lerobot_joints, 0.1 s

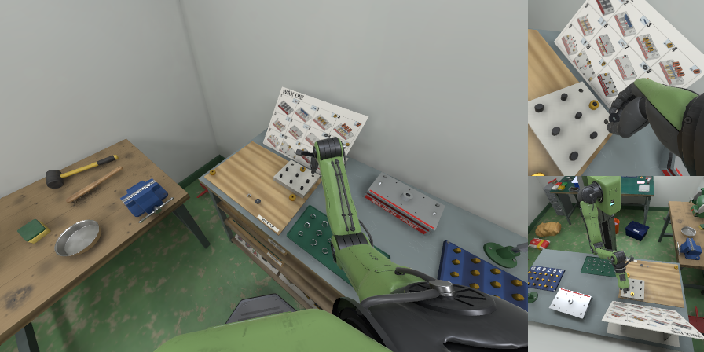R joints 26 16 99 -91 24, 587 -297 101, 0 -1 -100, 89 -46 0, 15, tips 16 31 124, 25 61 125, 6 62 125, -10 43 56. Torso joints 748. Base. Camera 126 -12 648, 63 -10 -77, -15 -99 0
{"j1.pos": 25.6, "j2.pos": 16.4, "j3.pos": 99.2, "j4.pos": -91.5, "j5.pos": 24.4, "grip.pos": 16, "thumb_x.pos": 15.6, "thumb_y.pos": 30.9, "thumb_z.pos": 124.4, "index_x.pos": 24.6, "index_y.pos": 60.8, "index_z.pos": 125.4, "middle_x.pos": 6.3, "middle_y.pos": 61.7, "middle_z.pos": 124.9, "ring_x.pos": -9.8, "ring_y.pos": 42.6, "ring_z.pos": 56.0, "t1.pos": 747.5, "forward.pos": 0.0, "left.pos": 0.0, "turn_left.pos": 0.0}

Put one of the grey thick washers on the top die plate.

{"j1.pos": 25.4, "j2.pos": 16.4, "j3.pos": 99.4, "j4.pos": -91.5, "j5.pos": 24.4, "grip.pos": 1, "thumb_x.pos": 16.9, "thumb_y.pos": 40.9, "thumb_z.pos": 121.5, "index_x.pos": 23.0, "index_y.pos": 53.7, "index_z.pos": 123.1, "middle_x.pos": 6.3, "middle_y.pos": 58.0, "middle_z.pos": 123.6, "ring_x.pos": -9.8, "ring_y.pos": 42.3, "ring_z.pos": 56.0, "t1.pos": 747.5, "forward.pos": 0.0, "left.pos": 0.0, "turn_left.pos": -6.3}
